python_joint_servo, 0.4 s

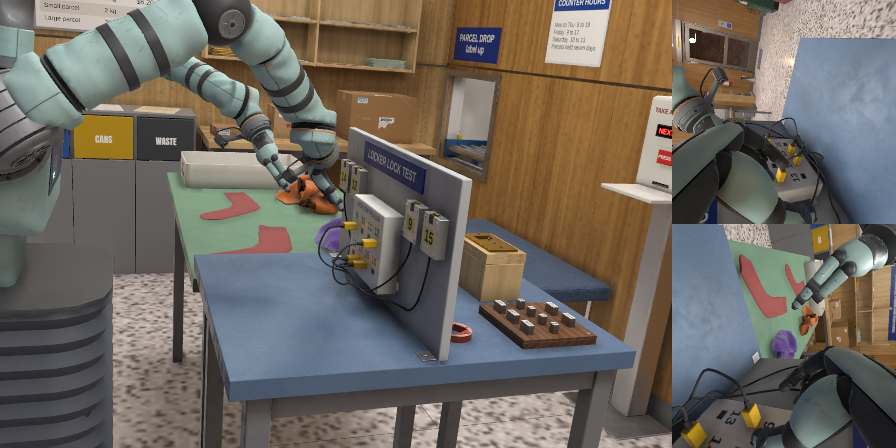R joints 131 25 -137 84 -129 -12 -131, 585 46 1043, 54 1 -84, -3 100 -1, 28, tips 13 11 104, 13 67 105, 6 36 62. L joints 99 79 -96 115 112 -29 -44, 510 170 1048, 53 -1 -85, 0 100 -1, 28, tips 13 -11 104, 13 -67 105, 5 -37 63. Torso joints 269. Base. Camera 209 -1124 1338, 30 92 -27, 95 -29 8
right.servo_j([2.279, 0.437, -2.393, 1.460, -2.250, -0.216, -2.293])
right.gripper.move(0.028)
right.move_thumb(0.013, 0.011, 0.104)
right.move_index(0.013, 0.067, 0.105)
right.move_middle(0.006, 0.036, 0.062)
left.servo_j([1.726, 1.382, -1.675, 2.009, 1.954, -0.510, -0.766])
left.gripper.move(0.028)
left.move_thumb(0.013, -0.011, 0.104)
left.move_index(0.013, -0.067, 0.105)
left.move_middle(0.005, -0.037, 0.063)
torso.move(0.269)
base.move(0.000, 0.000, 0.000)

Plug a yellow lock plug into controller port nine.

right.servo_j([2.304, 0.763, -2.343, 1.808, -2.337, -0.078, -2.486])
left.servo_j([1.724, 1.382, -1.674, 2.007, 1.956, -0.510, -0.769])
left.move_middle(0.005, -0.037, 0.062)
